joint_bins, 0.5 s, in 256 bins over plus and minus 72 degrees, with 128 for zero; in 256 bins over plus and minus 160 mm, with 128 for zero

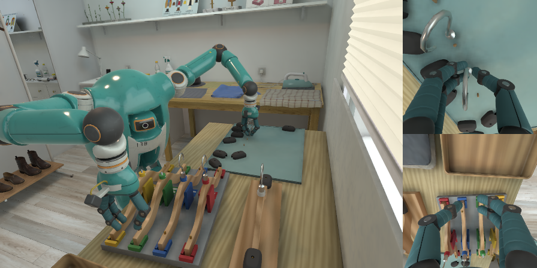R joints 105 74 -74 79 -80 93 0, 569 -345 174, 0 1 -100, -88 -47 0, 27, tips 0 -22 146, 12 21 147, -12 22 147. L joints 66 116 -72 120 -82 58 20, 339 479 42, 0 2 -100, 100 -3 0, 4, tips 0 11 145, 12 -12 146, -12 -8 146. Torso joints 425. Base. Camera 1004 -512 563, -66 63 -40, 71 70 -7

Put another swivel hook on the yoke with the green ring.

128 128 128 128 128 128 128 54 128 128 128 128 128 128 128 128 128 141 122 148 136 134 154 129 0 128 128 128 128 128 128 128 128 128 128 128 128 128
